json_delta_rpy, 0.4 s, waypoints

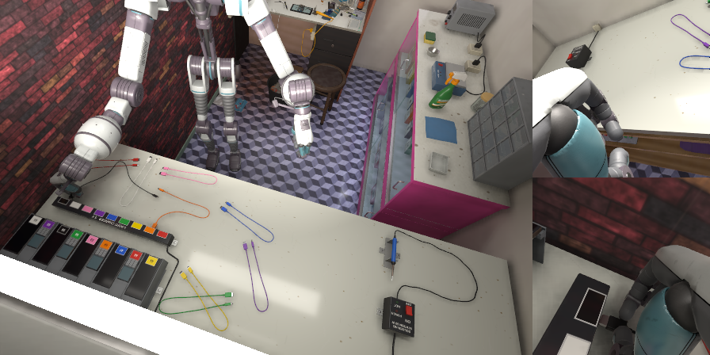R 796 -494 19, 13 -6 -99, -34 -94 1, 2, tips 24 41 133, 27 72 135, 9 56 78. L 621 482 201, 0 1 -100, -94 -34 -1, 2, tips 24 -42 133, 27 -75 135, 9 -54 93. Base. Camera 1285 329 1102, -50 2 -86, -4 100 5

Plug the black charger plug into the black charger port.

{"right": {"position": {"x": 2.6, "y": -0.7, "z": 0.7}, "rotation": {"roll": 1.6, "pitch": 0.1, "yaw": 0.0}, "grip": 0.00, "thumb": {"thumb_x": 1.2, "thumb_y": 11.9, "thumb_z": -5.5}, "index": {"index_x": 2.0, "index_y": -10.7, "index_z": -5.7}, "middle": {"middle_x": 0.0, "middle_y": -0.6, "middle_z": 0.6}}, "left": {"position": {"x": -0.4, "y": -0.1, "z": 0.2}, "rotation": {"roll": -0.3, "pitch": 0.0, "yaw": 0.0}, "thumb": {"thumb_x": -0.1, "thumb_y": 0.1, "thumb_z": 0.0}, "index": {"index_x": -0.4, "index_y": 0.7, "index_z": -0.4}, "middle": {"middle_x": 0.0, "middle_y": 0.0, "middle_z": 0.6}}, "base": {"forward": 0.4, "left": -0.1, "turn_left": 0.0}}
